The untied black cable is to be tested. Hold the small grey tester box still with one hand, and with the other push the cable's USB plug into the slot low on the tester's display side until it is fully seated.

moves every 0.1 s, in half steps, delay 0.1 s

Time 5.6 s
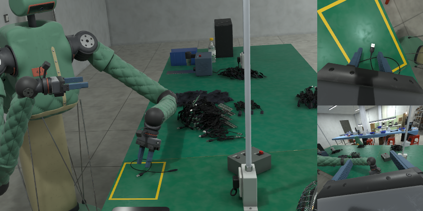C519 R418603643594507532533495406110e303706644 L464708656469591472434500575044e497680795

L492510501
L483524502500498500500
L480534503500496500500
L486534502
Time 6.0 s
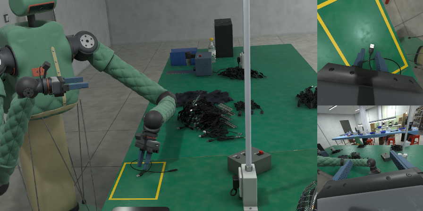C519 R418604643594507532533495406110e304706644 L463712656469591472433500574030e496681795

L492528501500498500500
L494522501
L497512500
hold
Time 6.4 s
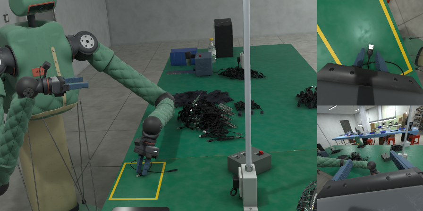C519 R418603643594507532533495406110e304706644 L461718657469591471432500573030e494684796

hold
L497498500500500500470
hold
hold
hold
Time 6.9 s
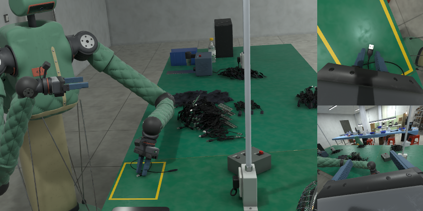C519 R418604643594507532533495406110e304706644 L461718657469591471432500573018e494684797

hold
hold
R517502501499500502460 L506488502
R542510502500502503460 L516480505500498500500
R573520503501502506460 L535472507500490500500
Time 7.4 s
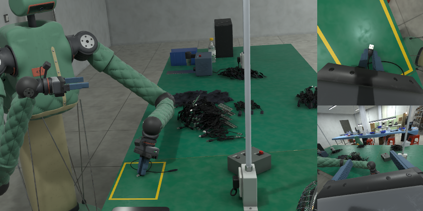C519 R420604643594508532533495406110e305706644 L462718657469591471432500573014e494683797

R598532504498502509500 L551470512500482500500
R613542503497504510460e571494506 L572470515501476498500e511486521
R613548503497504510460e569496515 L581476516501470498500
R613554503497504510465e565496517 L587480518501466498500
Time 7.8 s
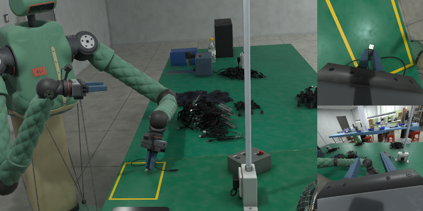C519 R440611644594513531531496405049e316705644 L473712659473591468424500565014e497680801

R609558503497504510500e561494516 L588484520500466500500
R607562501500506510500 L587490518500468500500
R607564501500506510500 L589492518501466498500
R604566502497504510500 L591494516501466498500
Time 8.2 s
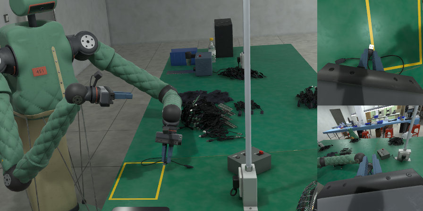C519 R465624645594521528529498404014e329704648 L492710663481591463410499544014e499676809

R603568501497504510500e559490518 L589496518501468498500
R603570501497504510500e563490523 L588496517501468498500
R603572503499504512500 L589498518501466498500
R600572501499506512500 L591500519501466498500
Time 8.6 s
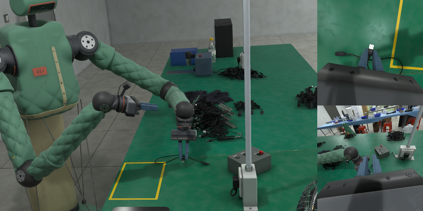C519 R488640646592529525527498404014e342702652 L513709667491591460402499520014e500673813

R601572499498506509500 L589500518501466498500
R600574501498504509500 L588500517501466498500e499504492
R600576501497504510500 L591502516501466498500
R597576501497504510500e573470523 L590504514501466498500
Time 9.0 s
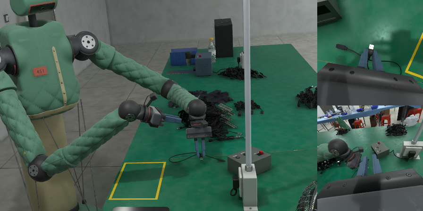C519 R511656646590536523525499403014e354698656 L533710671501592460400499495014e501671815

R598576500497506510500e578466527 L590504514501466498500
R602576502499506512500e582458525 L590504514500466497500
R597574501500504510500e580448514 L587504511500468497500
R599574502498504509500e579430492 L581504509501470498500
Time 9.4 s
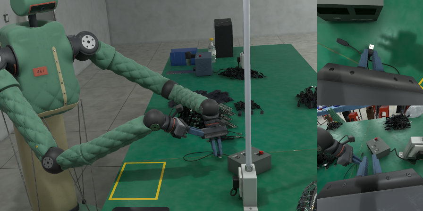C519 R533673647588544520522500402014e368692661 L553712674511592462405499470014e502671813

R593570500497504510500e577416481 L566504505501474498500
R580558498498504509500e575416484 L552504502501480498500
R564542499498504506500e572428505 L538502499501484498500
R542528497499504504500 L527500501500488500500
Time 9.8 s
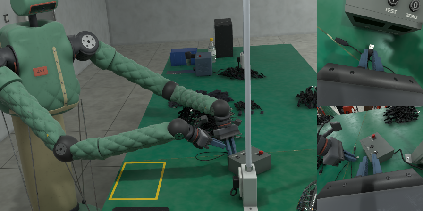C519 R554689648584551518520500402014e383678659 L568714676518592466412500452014e503671808

R526514502 L518498499498492499500
R510504500499502502500 L510496500
hold
hold
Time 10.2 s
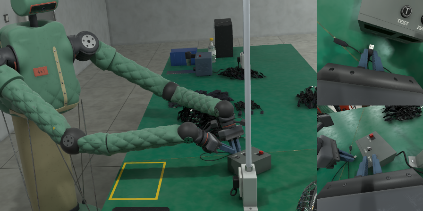C519 R562694648584553516519500402014e390671661 L573715675521592467415500447014e503671806

hold
R497496500 L497496500
hold
L496494502
L494492501
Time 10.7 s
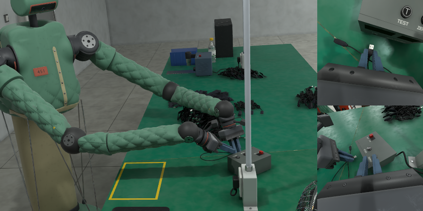C519 R562694648583553515518500402014e390671661 L573715675521592467415500447014e503671806

hold
L497494500
hold
hold
R496510505 L502498494503498502500
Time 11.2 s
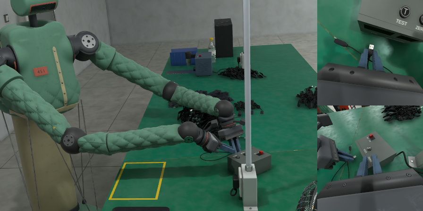C519 R562694648583553515518500402014e390671661 L573715675521592467415500447014e503671806

R496522505 L506498489508498503500
R496524502 L508500483509496504500
R496516502 L510502480508496506500
R496512502 L509500482508496506500
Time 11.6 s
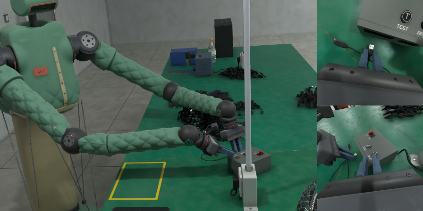C519 R562699648583553515518500402014e390672662 L575715673519594471416500445014e504670801

R496508502 L507498488508496503500
R497510500 L503496490506498502500
R497512500 L504498491505498504500
L503498492
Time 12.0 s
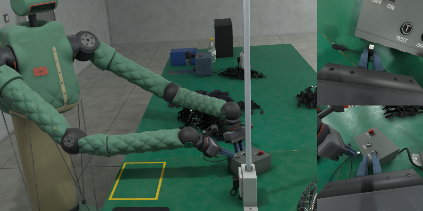C519 R562700649584552516518500402014e390672662 L577716670516596476418500443014e505669793

L502498494
R496514499 L501496496
L498494496
hold
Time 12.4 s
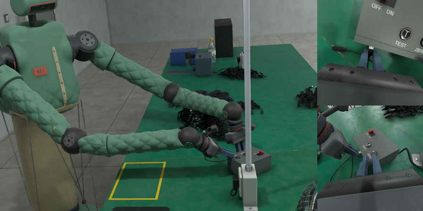C519 R562700649584551516518500402014e390672663 L578716669515596478418499443014e505669790

L495494496
L495494496
L497492498498500499500
L498494499494504495500
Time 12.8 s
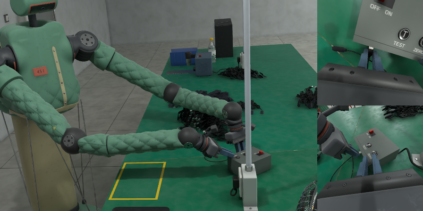C519 R562700649584551516518500402014e390672663 L577716668515596478418500443014e505669790

L498494499488506493500
L500500500483510489500
L502500501480512487500
L502500501487508490500
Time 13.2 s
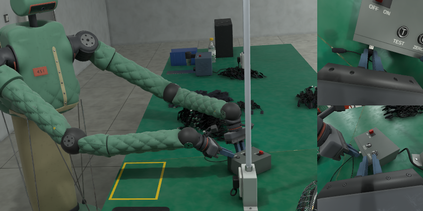C519 R562700649584551516518500402014e390673663 L577716668519593470416500446014e504670795

hold
L498496499
R496514499
hold
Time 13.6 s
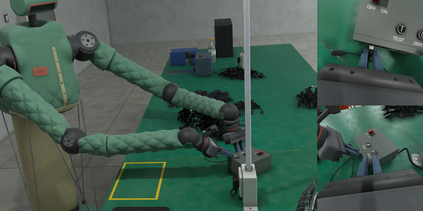C519 R562700648584551516518500402014e390672663 L578716668522591464414500449014e503671798

R496514499
hold
L499498502
hold
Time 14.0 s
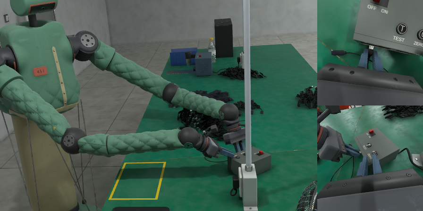C519 R562700649584551516518500402014e390672663 L578716668522591464414500449014e503671798

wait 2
L501498498
L502496494
L504496491
L504496491
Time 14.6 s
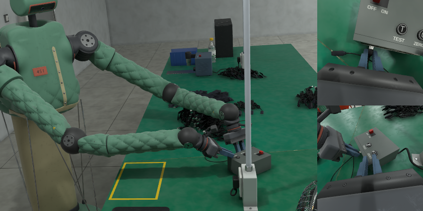C519 R562700649584551516518500402014e390672663 L578716668521591464414500450014e503671797

L502496494
L502496497
hold
hold
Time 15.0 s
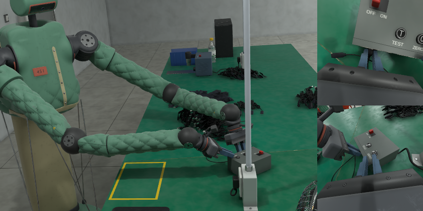C519 R562700649584551516518500402014e390672663 L579716666521591464414500450014e504671795

L497496500500500500500
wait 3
L497496500500500500510
L497496500500500500507
hold
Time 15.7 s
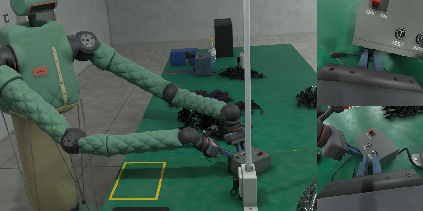C519 R562700648584551516518500402014e390672663 L579716666521591464414500450014e504671795

hold
hold
L496498505504500501500
L496500509509500504500
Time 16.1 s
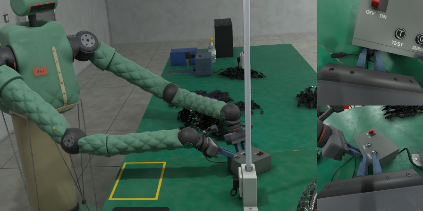C519 R562700648584551516518500402014e390672663 L579716666521591464414500450021e504671795

L491500518516500509500
L485500526523500513500
L485500526522500511500
L488500519516500509500
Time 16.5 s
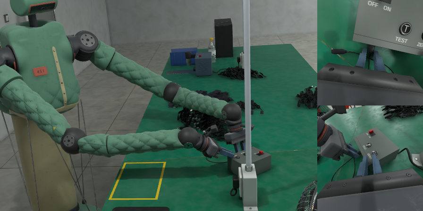C519 R562700648584551516518500402014e390672663 L577717670515596475414500450021e505669793

L493498510509500504500
hold
L496496502502500501500
L497496500500500500488
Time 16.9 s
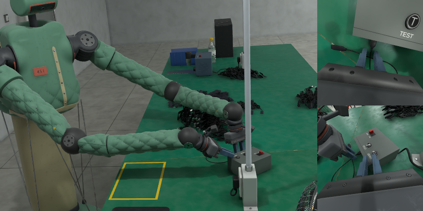C519 R562700649584551516518500402014e390672663 L576718672511598482414500450021e506667792

L497496500500500500500
hold
hold
L500496500
L501496496
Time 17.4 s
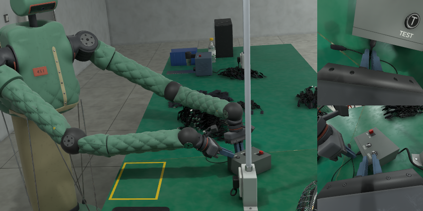C519 R562700648584551516518500402014e390672663 L576717672510598482414500450008e506667792

L503498492
L503498492
L502496494
L502496494
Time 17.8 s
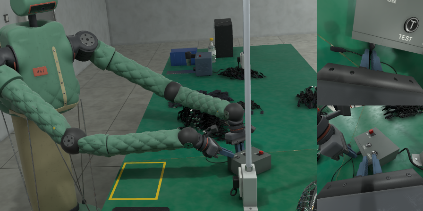C519 R562700648584551516518500402014e390672663 L576718671510598483414500450008e506667790

hold
hold
L497496500500500500500
R496514499
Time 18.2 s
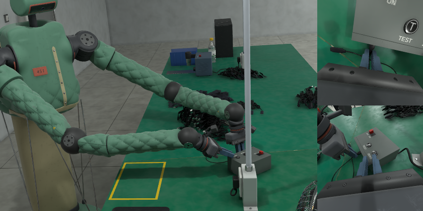C519 R562700649584551516518500402014e390672663 L576718671510598483413500450009e506667789

hold
hold
R496514499 L497496500
hold
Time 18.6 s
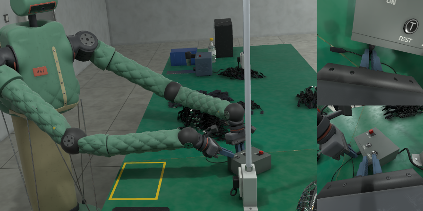C519 R562700648584551516518500402014e390672663 L576718671510598483413500450009e506667789

hold
hold
L497496500500500500515
hold
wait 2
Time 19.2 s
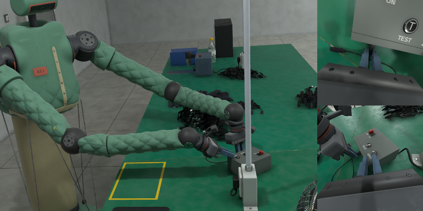C519 R562700648584551516518500402014e390672663 L576718671510598483414500450021e506667790

R496512499 L499494502500500500520
R493494500 L499480502498500499500
R489472502 L496462505
R471436508 L492440514
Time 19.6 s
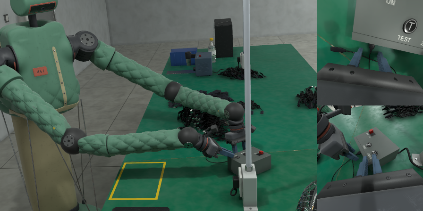C519 R561700648584552516518500402014e390673662 L576716671510598482414500450044e507667790

R452410516500500500526 L485420523
R447424517 L482426524
R455450516500498500500 L485448519
R474478508 L493476510
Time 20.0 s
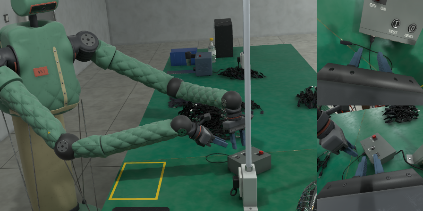C519 R554686650584553515518500402031e383676656 L574703675511598482414500450044e509662796

R490492503
hold
hold
hold
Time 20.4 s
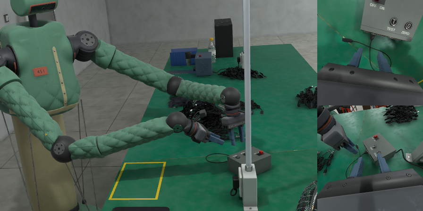C519 R551684651583553516519500402040e380678655 L574700676510598482414500450044e510661797

hold
L497494500
hold
hold
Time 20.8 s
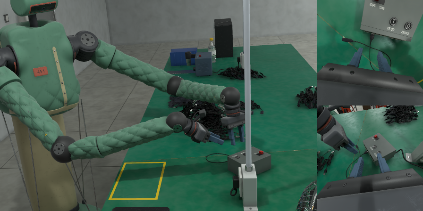C519 R551683651583553516519500402040e380678655 L574700676510598482414500450044e510661797

hold
hold
R496494502
R496492502
R496492502
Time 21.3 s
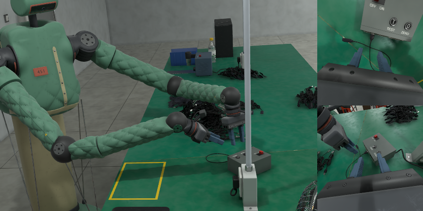C519 R551683651583553516519500402040e380678655 L574700676510598482413500450044e510661797

hold
hold
hold
hold
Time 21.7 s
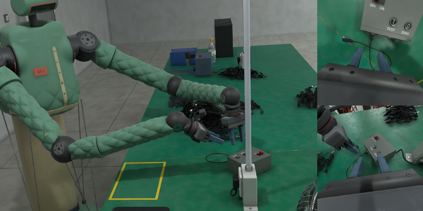C519 R551683651583553516519500402040e380678655 L574700676510598482414500450044e510661797

hold
hold
hold
hold
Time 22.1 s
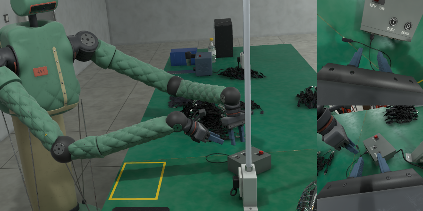C519 R551683652583553516519500402040e380678655 L574700676510598482414500450044e510661797

hold
